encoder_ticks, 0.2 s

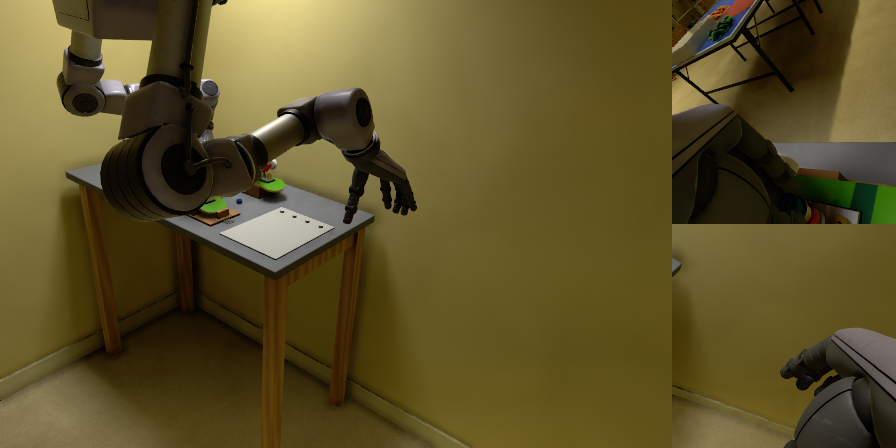R joints -36 30 139 9 -65 24, 307 -330 1006, 0 0 -100, 100 0 0, 96, tips 15 -12 123, 26 105 124, 5 106 125, -16 106 122, -40 102 103. L joints -14 25 109 59 -108 -109, 242 308 876, 0 -1 -100, 56 83 0, 10, tips 15 -34 124, 22 -59 126, 5 -58 125, -12 -43 56, -28 -40 51. Torso joints 764. Base. Camera -280 -875 1348, 61 67 -43, 76 -64 8
1642,2385,3631,2155,1312,2326,96,15,-12,123,26,105,124,5,106,125,-16,106,122,-40,102,103,1888,2332,3289,2722,823,804,10,15,-34,124,22,-59,126,5,-58,125,-12,-43,56,-28,-40,51,764,0,0,2048

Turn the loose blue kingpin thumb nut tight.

1642,2383,3631,2154,1312,2325,96,15,-12,123,26,105,124,5,106,125,-16,106,122,-40,102,103,1883,2337,3292,2726,833,819,0,15,-35,124,22,-59,125,5,-58,125,-12,-42,57,-27,-40,51,764,0,0,2048
